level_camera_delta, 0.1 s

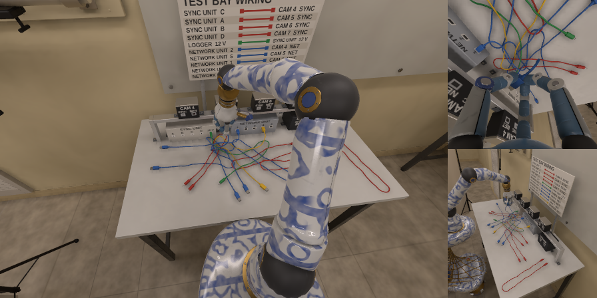R 3 539 559, -6 99 11, -80 2 -60, 8, tips 0 -17 146, 8 7 144, -5 8 144. Base. Head -8 50. Camera 1524, 0 77 64, 100 0 0

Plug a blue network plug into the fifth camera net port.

R542491525510522503498t500522488i481487485m518484484 B500500500
